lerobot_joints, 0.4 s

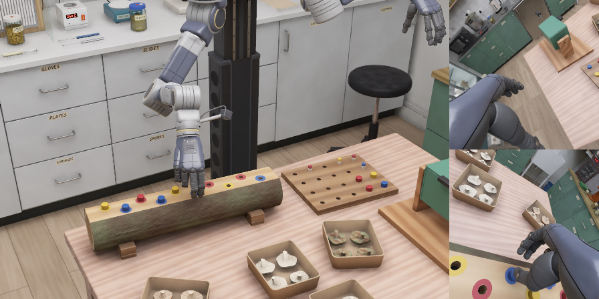R joints 60 52 -47 75 31 -74 11, 564 -483 997, 1 -1 -100, 93 -38 1, 22, tips 14 29 124, 23 66 125, 6 66 126, -10 40 66, -21 39 60. L joints -29 104 62 104 -74 -104 -71, 455 322 1236, 0 0 -100, -100 0 0, 96, tips 15 12 123, 21 -106 124, 4 -106 125, -13 -107 122, -28 -104 102. Torso joints 654. Base. Camera 1801 -1053 1915, -76 40 -51, 47 88 -1
{"right_j1.pos": 60.0, "right_j2.pos": 52.1, "right_j3.pos": -46.9, "right_j4.pos": 74.9, "right_j5.pos": 31.0, "right_j6.pos": -74.4, "right_j7.pos": 10.8, "right_grip.pos": 23, "right_thumb_x.pos": 14.4, "right_thumb_y.pos": 29.1, "right_thumb_z.pos": 123.6, "right_index_x.pos": 23.5, "right_index_y.pos": 65.7, "right_index_z.pos": 125.3, "right_middle_x.pos": 6.2, "right_middle_y.pos": 65.7, "right_middle_z.pos": 125.6, "right_ring_x.pos": -9.6, "right_ring_y.pos": 40.3, "right_ring_z.pos": 65.8, "right_little_x.pos": -21.2, "right_little_y.pos": 39.0, "right_little_z.pos": 59.7, "left_j1.pos": -28.6, "left_j2.pos": 103.8, "left_j3.pos": 62.4, "left_j4.pos": 104.1, "left_j5.pos": -73.8, "left_j6.pos": -103.6, "left_j7.pos": -71.1, "left_grip.pos": 100, "left_thumb_x.pos": 15.1, "left_thumb_y.pos": 12.0, "left_thumb_z.pos": 123.1, "left_index_x.pos": 21.1, "left_index_y.pos": -105.6, "left_index_z.pos": 124.2, "left_middle_x.pos": 4.0, "left_middle_y.pos": -106.2, "left_middle_z.pos": 125.3, "left_ring_x.pos": -12.5, "left_ring_y.pos": -106.9, "left_ring_z.pos": 121.5, "left_little_x.pos": -28.1, "left_little_y.pos": -104.4, "left_little_z.pos": 102.2, "t1.pos": 653.9, "forward.pos": 0.0, "left.pos": 0.0, "turn_left.pos": 0.0}

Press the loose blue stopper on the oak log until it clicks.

{"right_j1.pos": 60.0, "right_j2.pos": 51.9, "right_j3.pos": -46.7, "right_j4.pos": 77.7, "right_j5.pos": 30.4, "right_j6.pos": -77.1, "right_j7.pos": 12.0, "right_grip.pos": 18, "right_thumb_x.pos": 15.5, "right_thumb_y.pos": 30.4, "right_thumb_z.pos": 124.4, "right_index_x.pos": 23.5, "right_index_y.pos": 62.7, "right_index_z.pos": 125.3, "right_middle_x.pos": 6.2, "right_middle_y.pos": 62.2, "right_middle_z.pos": 125.1, "right_ring_x.pos": -9.7, "right_ring_y.pos": 40.8, "right_ring_z.pos": 65.3, "right_little_x.pos": -21.1, "right_little_y.pos": 38.9, "right_little_z.pos": 59.8, "left_j1.pos": -28.5, "left_j2.pos": 104.1, "left_j3.pos": 62.2, "left_j4.pos": 104.1, "left_j5.pos": -74.0, "left_j6.pos": -103.9, "left_j7.pos": -71.2, "left_grip.pos": 100, "left_thumb_x.pos": 15.1, "left_thumb_y.pos": 12.0, "left_thumb_z.pos": 123.1, "left_index_x.pos": 21.1, "left_index_y.pos": -105.6, "left_index_z.pos": 124.2, "left_middle_x.pos": 4.0, "left_middle_y.pos": -106.2, "left_middle_z.pos": 125.3, "left_ring_x.pos": -12.5, "left_ring_y.pos": -106.9, "left_ring_z.pos": 121.5, "left_little_x.pos": -28.1, "left_little_y.pos": -104.4, "left_little_z.pos": 102.2, "t1.pos": 652.9, "forward.pos": 0.1, "left.pos": 0.0, "turn_left.pos": 0.0}
